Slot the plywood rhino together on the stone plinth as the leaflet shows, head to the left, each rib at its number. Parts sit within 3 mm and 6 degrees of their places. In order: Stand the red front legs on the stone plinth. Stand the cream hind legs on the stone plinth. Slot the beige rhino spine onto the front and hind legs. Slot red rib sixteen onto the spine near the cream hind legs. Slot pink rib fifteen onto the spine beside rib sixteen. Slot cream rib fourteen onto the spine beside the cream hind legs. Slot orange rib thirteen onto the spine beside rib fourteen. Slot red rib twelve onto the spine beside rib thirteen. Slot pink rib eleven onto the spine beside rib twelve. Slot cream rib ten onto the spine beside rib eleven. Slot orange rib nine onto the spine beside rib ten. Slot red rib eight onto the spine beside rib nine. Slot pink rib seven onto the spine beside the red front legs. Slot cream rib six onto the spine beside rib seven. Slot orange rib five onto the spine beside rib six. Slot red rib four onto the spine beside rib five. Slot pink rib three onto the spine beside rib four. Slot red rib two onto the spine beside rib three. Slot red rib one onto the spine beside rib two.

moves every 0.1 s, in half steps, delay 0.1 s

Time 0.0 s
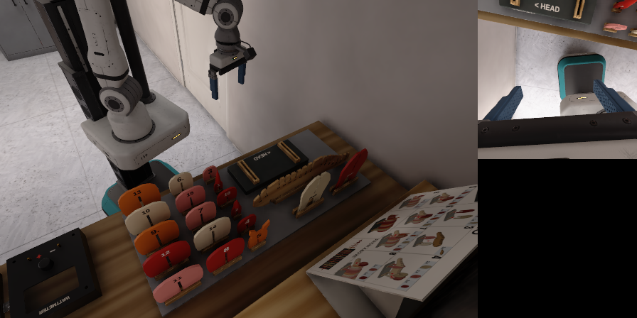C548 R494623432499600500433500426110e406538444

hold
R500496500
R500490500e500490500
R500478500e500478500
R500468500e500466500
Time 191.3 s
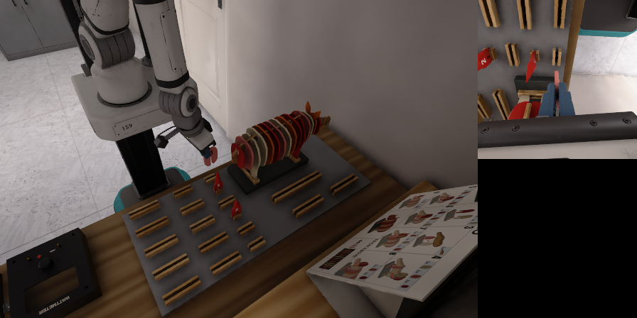C548 R478647384519596518434499575005e453500387

R530424514500474500500
R543414521500470502500
R554414525500468502500
R566424528500468500500
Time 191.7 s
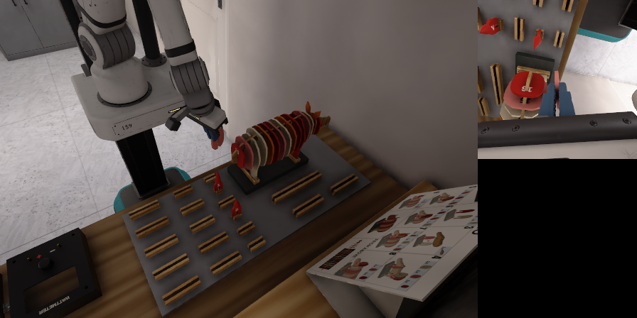C548 R486631388515597521420499561005e445492400

R574434531500468500500
R579442534502468500500
R585452536502468500500
R589460537502468500500
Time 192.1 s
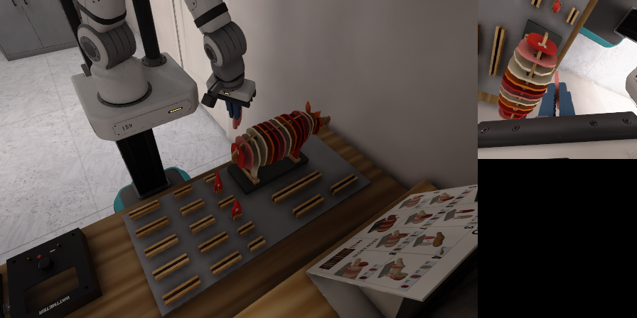C548 R501617395509597524408498540005e443489409

R591466537502468498500
R592472539500468498500
R594478539500468500500
R596482540502468500500
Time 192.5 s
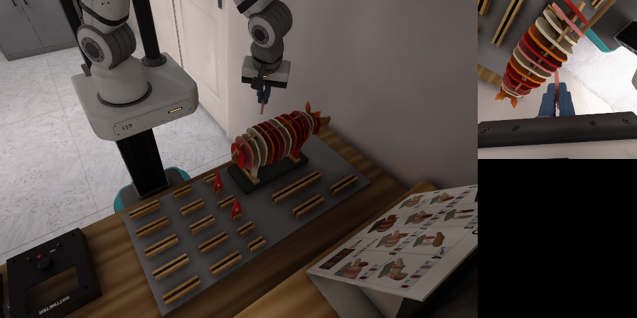C548 R521610403503597526401499517005e452492412

R596486540502470498500
R594490539500470498500
R596494540500468500500
R596502540500468500500
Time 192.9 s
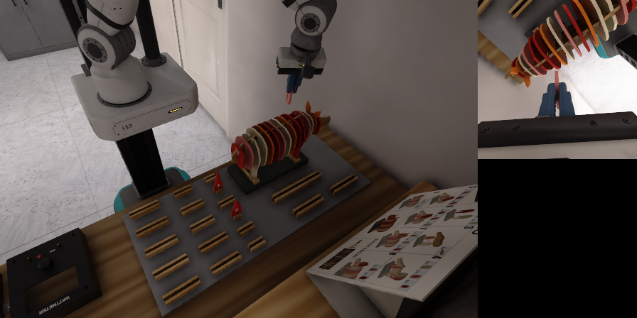C548 R541607411497597526400499494005e465499414

R596510538502468498500
R591520537502468498500
R589532537500468500500
R579548532500470500500
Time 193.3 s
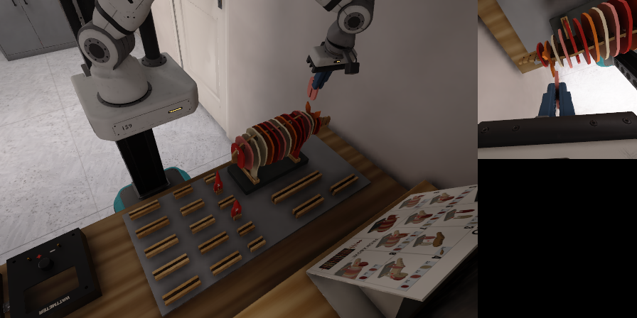C548 R561610419491596525405499470005e482511416

R562564526500472498500
R540566515500476498500
R521560507500480498500
R508548503500486498500
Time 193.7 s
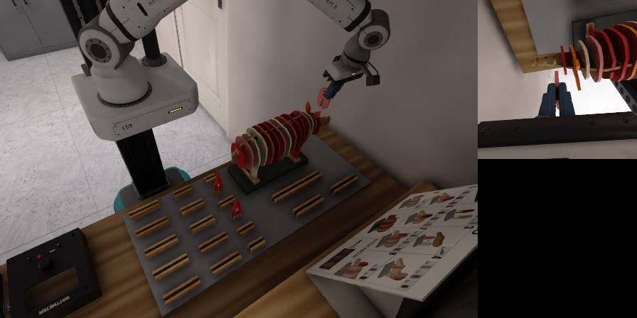C548 R572621424486596523412498453005e496527419

R502532502500492500500
R502516500500496500500
hold
hold
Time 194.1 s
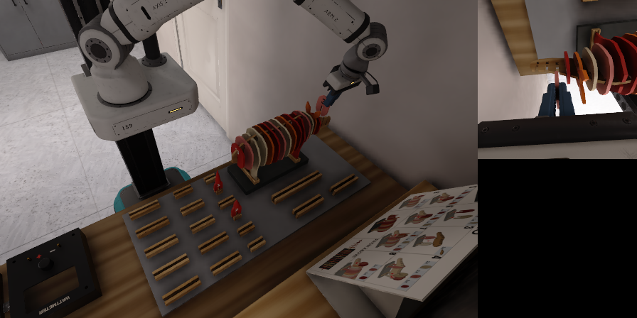C548 R574629424485596522415499447005e499532419

hold
hold
R498502500
R498506500
R498518500
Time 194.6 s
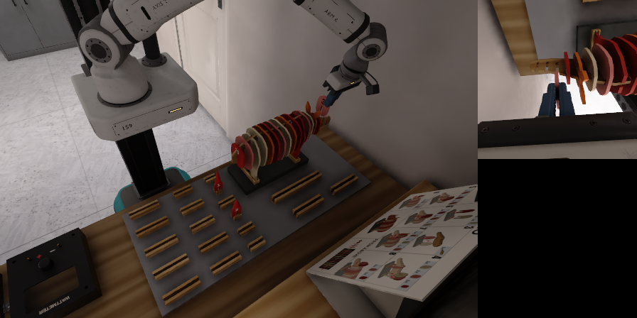C548 R574629424485596522415499447005e499532419

R500530500
R500538500
R500540500
R500536500
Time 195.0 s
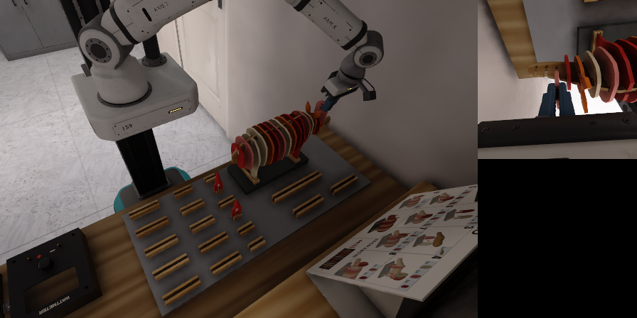C548 R573635424485596522415499447005e500535419

R500534500
R500536500
R500536500
R500532500
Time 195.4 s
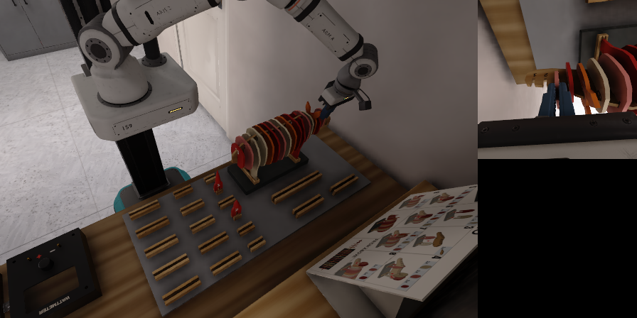C548 R573643424485596522415499447005e502539419

R500524500
R498512500
R498504500
hold
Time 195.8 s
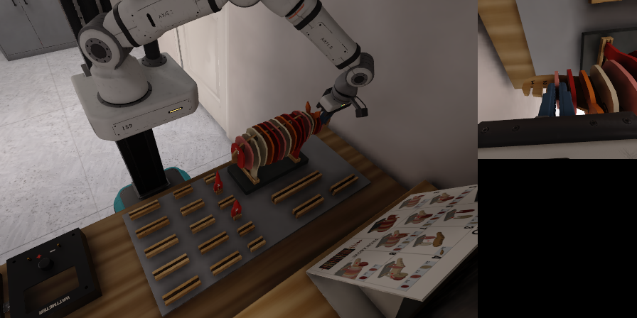C548 R573648424485596522415499447005e504542419

hold
R500500500500500500510
R500500500500500500507
hold
hold
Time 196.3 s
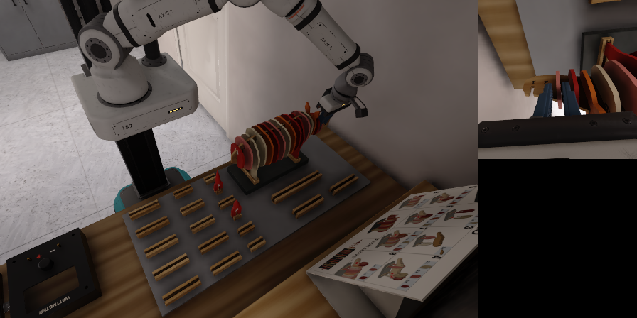C548 R573648424485596522415499447013e504542419

R500494500
R502484498
R503468496
R505448493
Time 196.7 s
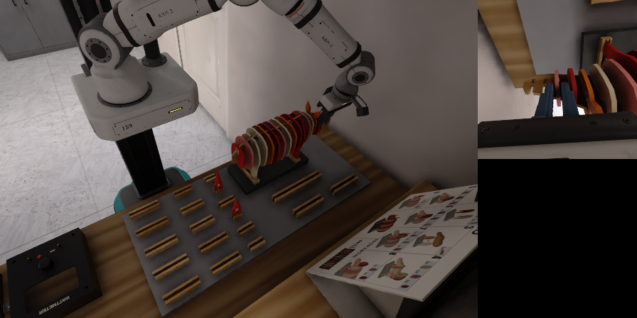C548 R574646424485596522415499447012e504541419

R503426494
R501406496
R484408486
R459428463
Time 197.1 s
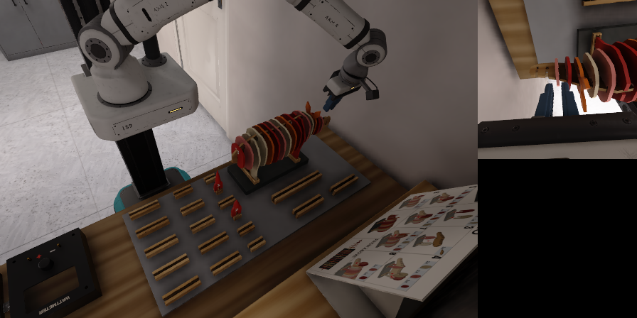C548 R574630423485596522415499447012e500534418

R436456444502506500500
R427480435502514500500
R425496433502524500500
R429502434504532499500
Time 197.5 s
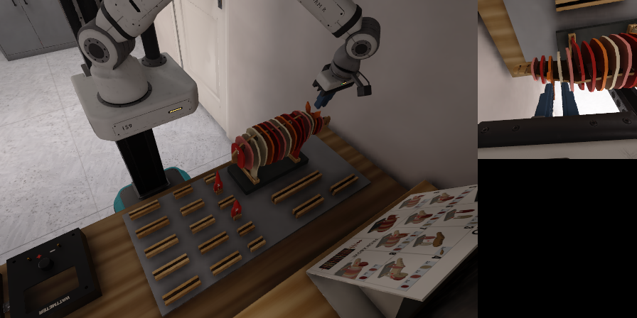C548 R561622411487596524412500453012e490521413

R429504436504538501500
R429508436504538501500
R431510436504538499500
R431510436504538499500
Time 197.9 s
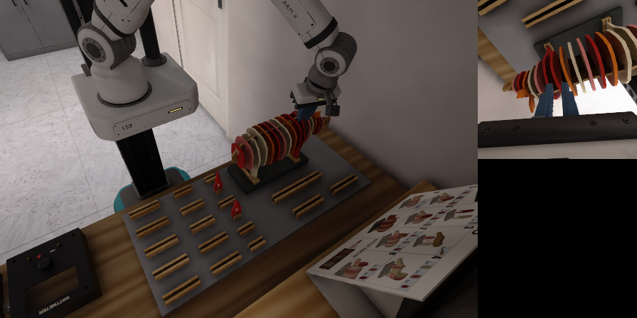C548 R548623399494596529403501475012e480512405

R429512436504538499500
R431512436504538499500
R431514434504538499500
R431516434504538499500
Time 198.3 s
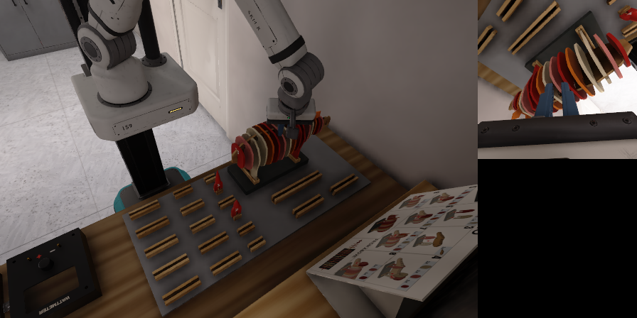C548 R533625385503595532400502504012e470507397

R431520436504536499500
R434522438504536499500
R434528438504538499500
R433532436504538499500
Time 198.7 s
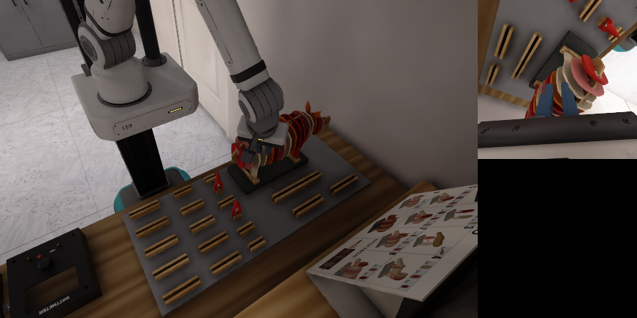C548 R517630370514593533406502534012e462505389

R436538438504538499500
R438542441504538499500
R443550445504538499500
R447560448504538499500
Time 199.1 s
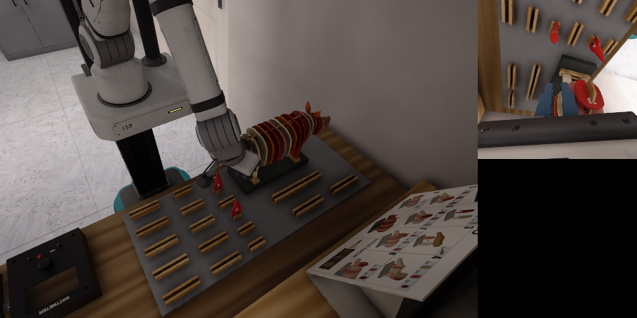C548 R504638357524592531420501559012e456507379

R456570455504536499500
R465576466504534499500
R477572477502532500500
R488560487502526500500
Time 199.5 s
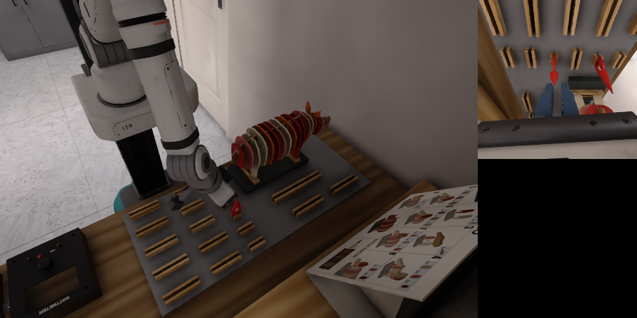C548 R496651349532591527436499576012e454515367

R498546496502516500500
R504530501500508500500
R504516501
R502506502
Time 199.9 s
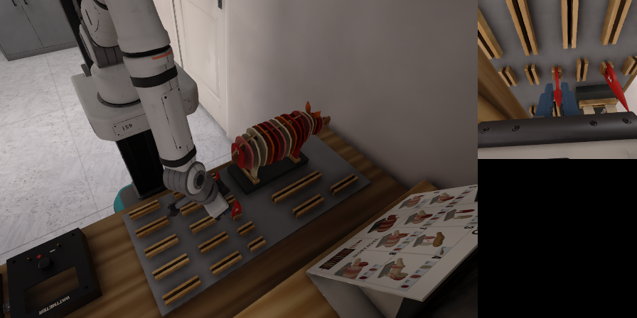C548 R495662347535591524447498585012e456522361

hold
hold
hold
R502504502500500500512
R506512503
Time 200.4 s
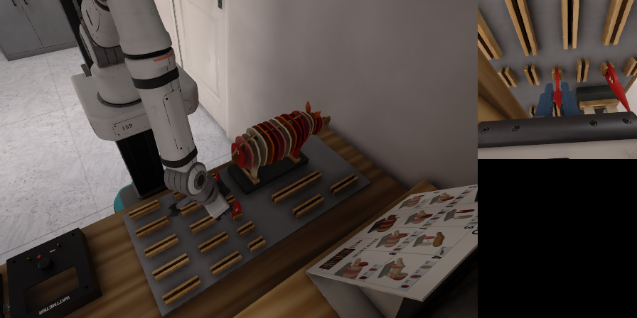C548 R495663347535591524447499585012e456522360

R509522507
R511526507
R511526507
R509524507
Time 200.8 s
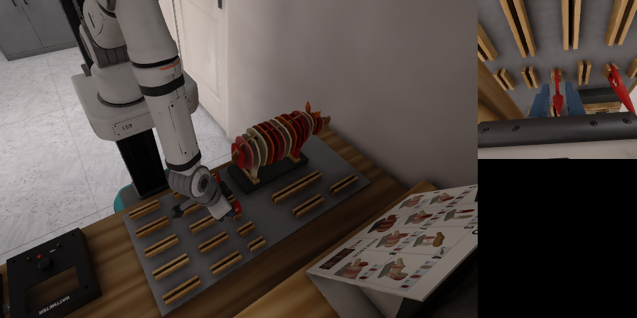C548 R497667348535591524447499585024e459526359

R507518505
R504510501
R502504500
hold
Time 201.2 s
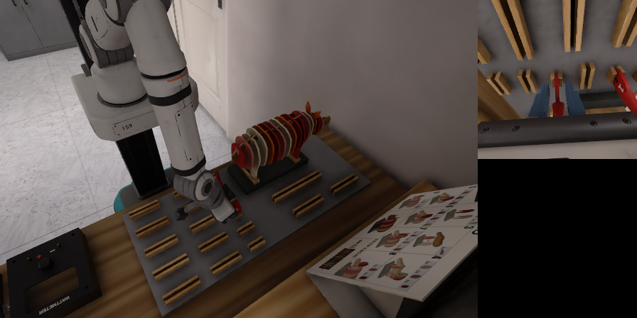C548 R498671349535591524447499585024e461529358

hold
hold
R500500500500500500476
hold
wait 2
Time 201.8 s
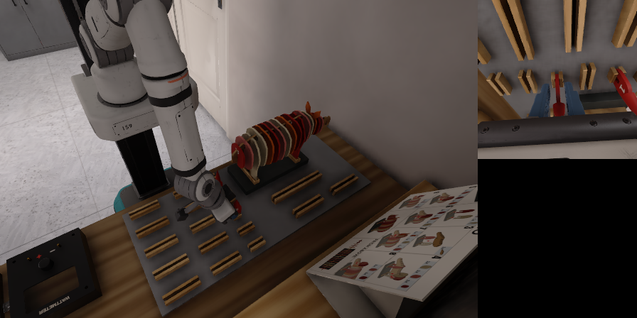C548 R498671349535591524447499585018e461529358

hold
hold
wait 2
R500496502
R500488502
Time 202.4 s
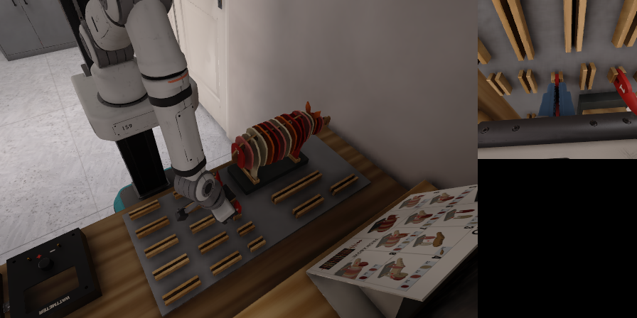C548 R498671349535591524447499585005e461529358

R500476500
R498464500500498500500
R500450502500492500500
R503434506500484500500
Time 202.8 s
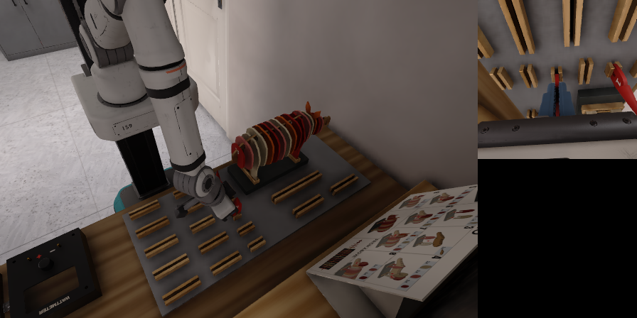C548 R498666349535591524446499584005e460525360

R509420511500476500500
R514408518500472500500
R526406527502470500500
R535408538502468500500
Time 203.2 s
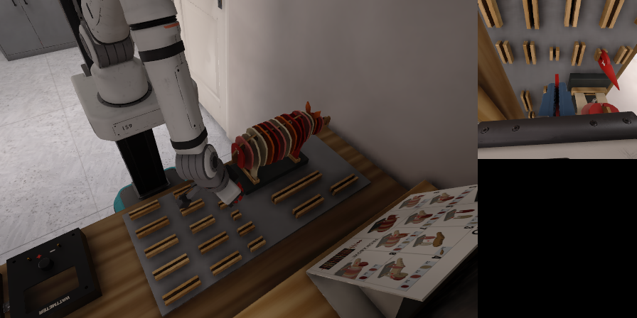C548 R500653351532591528436499577005e456514369

R544416545500468500500
R553424552500468500500
R560434559502468500500
R564442562502468500500
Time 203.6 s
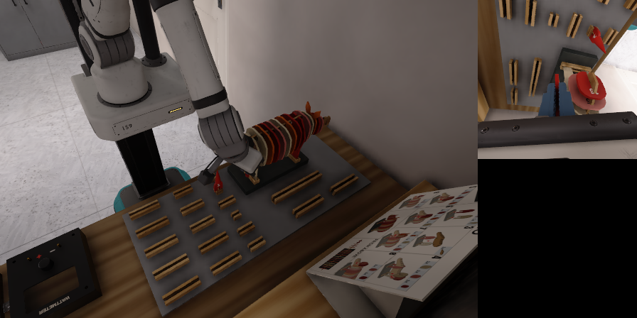C548 R509632361523591535418499558005e456505381

R567452566500468500500
R569458568500468500500
R571464570502470500500
R574470571502470498500
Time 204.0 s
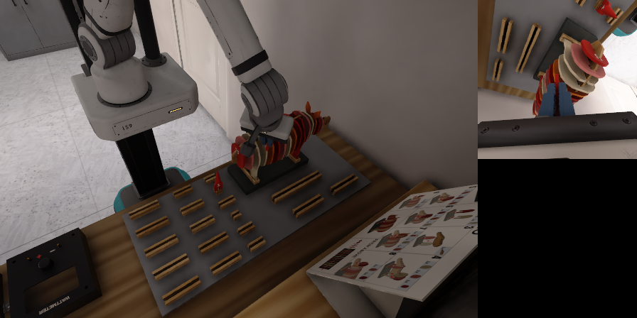C548 R523621375514591540407498537005e461503391

R574474571500468498500
R574478571500468500500
R576482571502468500500
R576486571502468500500
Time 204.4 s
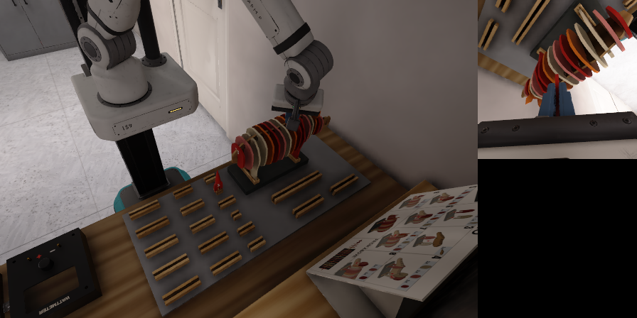C548 R536616388506591542401499517005e470506398

R576490573500468500500
R576494573500470498500
R576500573502470498500
R576506571502468500500
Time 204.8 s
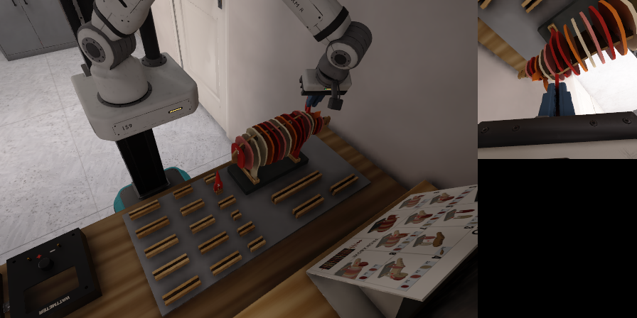C548 R555613405495591542400498490005e481513405

R573516569500468500500
R571530568500470498500
R562546559500470498500
R550560548500472500500
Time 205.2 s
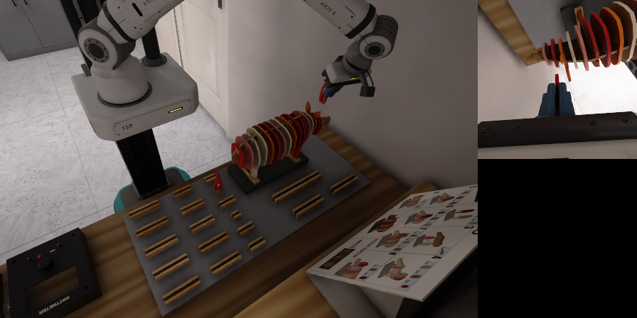C548 R570617420485591540405499467005e495527412

R534566532502476500500
R518562518502480498500
R507548507500486498500
R502530502500490500500
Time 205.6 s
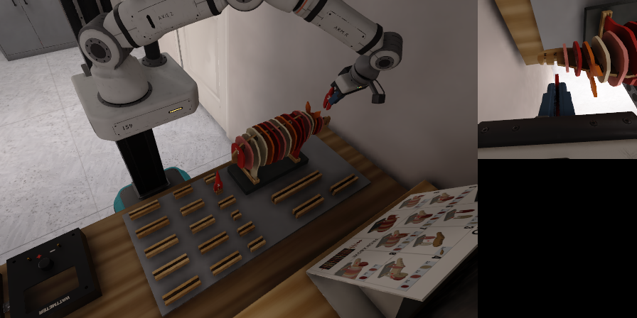C548 R578630427478590537413499450005e505544416

R500516500
hold
R498502500
hold
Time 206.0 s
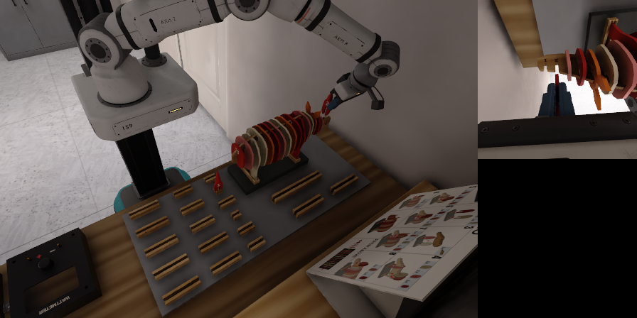C548 R579634427476590536415499447005e506548416

hold
R500502500
R500506500
R500516500
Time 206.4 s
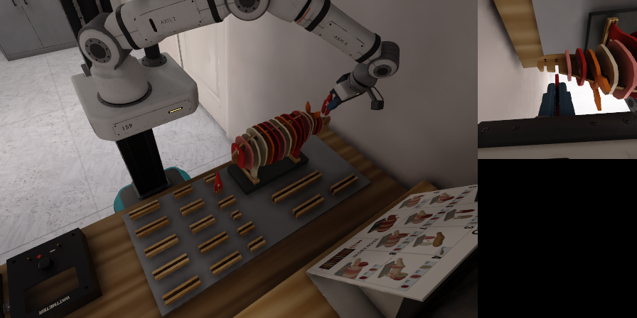C548 R578635428476590536415499447005e506548416

R500526500
R500532500
R500536500
R500534500
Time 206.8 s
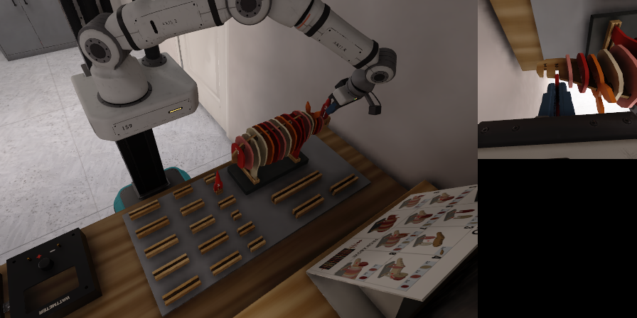C548 R578640428476590536415499447005e507551416

R500532500
R500532500
R500532500
R500528502
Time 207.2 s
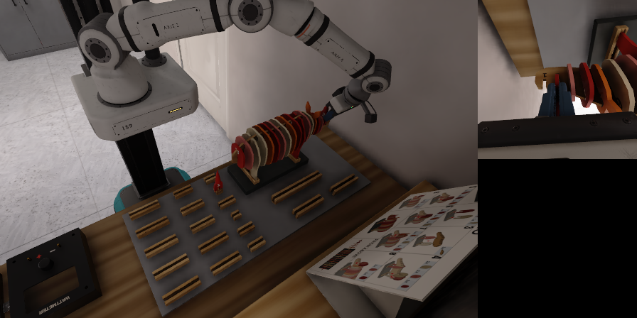C548 R578647427476590536415499447005e508555416

R500522502
R500512500
hold
hold
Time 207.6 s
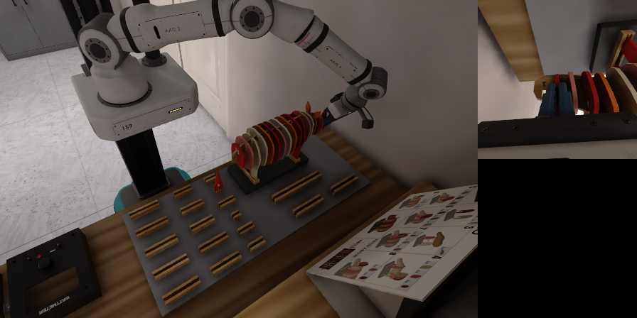C548 R579652428476590536415499447005e509558416

hold
R500500500500500500510
R500500500500500500507
hold
